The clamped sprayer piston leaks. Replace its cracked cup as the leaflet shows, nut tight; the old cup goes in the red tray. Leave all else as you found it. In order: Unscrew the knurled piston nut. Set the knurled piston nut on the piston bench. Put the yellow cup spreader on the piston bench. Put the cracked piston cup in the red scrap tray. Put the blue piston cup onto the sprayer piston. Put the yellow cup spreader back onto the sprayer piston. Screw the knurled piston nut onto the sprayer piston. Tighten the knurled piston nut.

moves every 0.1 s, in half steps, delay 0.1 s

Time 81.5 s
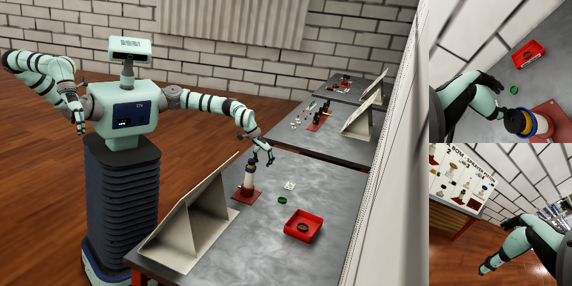C524 R395623539500600500558500419080t513490603i518589604m503590605e318587596 L566667591500600500402500521029t507474602i517433605m504432605e533635670

L463500508500478500500t513512503
L461502521500478500500t507519503
L462502529500480500500t500521503
L477498522500488500500t497517501
Lt494506500
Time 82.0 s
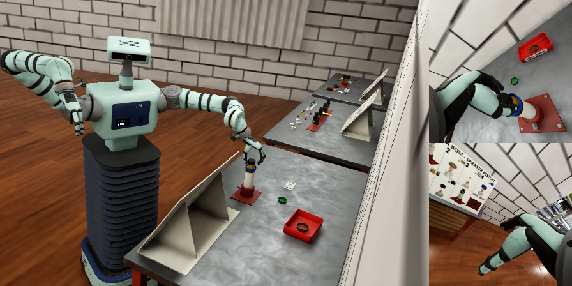C524 R394623539500600500558500419080t513490603i518589604m503590605e317587596 L557668595501600499400501503046t520491605i517433605m504432605e533633671

Lt493499500
Lt494496500
hold
Lt499498500
L497494505
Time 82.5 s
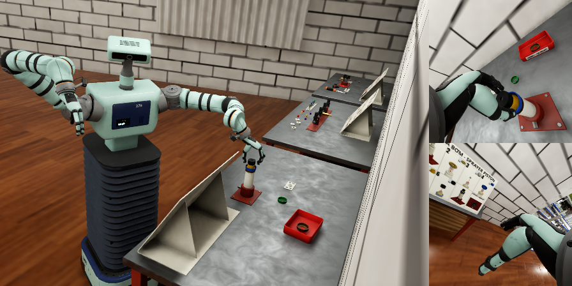C524 R395623539500600500558500419080t513490603i518589604m503590605e317587596 L557668595500600500400500503045t513490605i517433605m504432605e533633671

hold
hold
L498498500
hold
hold
L514494514
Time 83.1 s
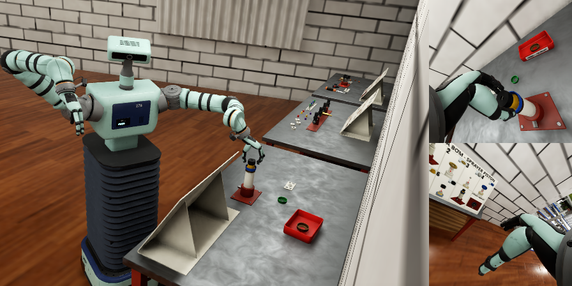C524 R395623539500600500558500419080t513490603i518589604m503590605e317587596 L557668595500600500400500503044t513489605i517433605m504432605e533633671

L530494523
L532496521500502500500
L529496513
L529498503500502500500t500494500
L527498493t501492500
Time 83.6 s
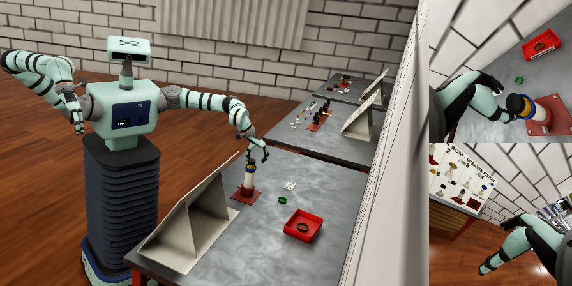C524 R394623539500600500558500419080t513490603i518589604m503590605e317587596 L563667599500600500400500504050t512495604i517433605m504432605e534633674

L519498483t504490500
L510498474t507490500
L499498472500502498500t510491500
L487498470t514494501
L476498476t513501501
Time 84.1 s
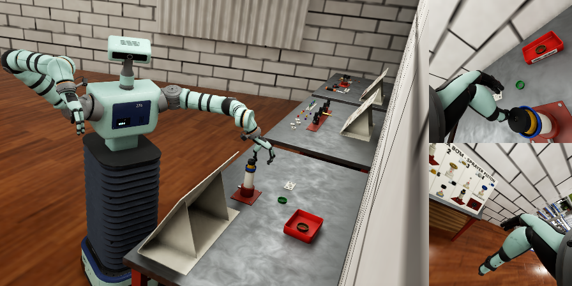C524 R395623539500600500558500419080t513490603i518589604m503590605e318587596 L568667595500600500400500506037t505482603i517433605m504432605e532634670

L467498487500500500500t510507501
L468498501500502500500t505510501
L472498513t500511501
L482496523t496507501
L490498528500502500500t494504500
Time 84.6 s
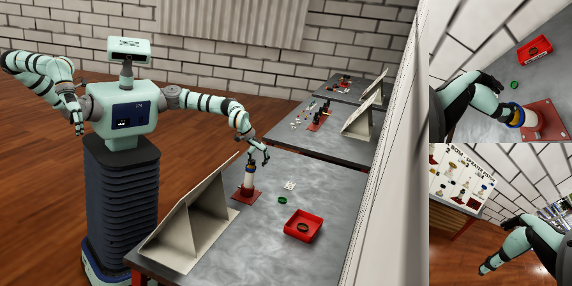C524 R394623539500600500558500419080t513490603i518589604m503590605e317587596 L561668592500600500400500507041t520486604i517433605m504432605e532634668

L500498526t493501500
L510498525500502500500t493499500
L519498519t494498500
L526496512t494496500
L529498503500502500500t496494500
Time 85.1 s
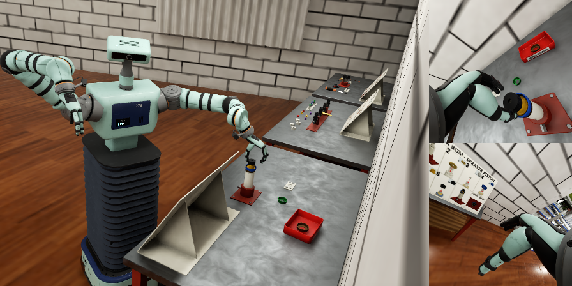C524 R394623539500600500558500419080t513490603i518589604m503590605e317587596 L562668598500600500400500509050t512495605i517433605m504432605e534634675

L527500491t499492500
L519498483500502500500t502491500
L508498474t506491500
L497498472t509493500
L485498472t511497500
